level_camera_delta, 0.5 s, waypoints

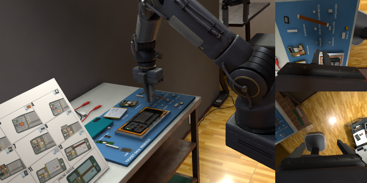R 376 293 1320, 0 100 0, 82 0 57, 110. L -3 504 1110, 0 100 0, 77 0 -64, 12. Base. Camera 557, -4 39 92, 99 10 0

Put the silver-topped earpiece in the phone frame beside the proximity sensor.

R500500500500500500500 L453500371500489500498 B500500500
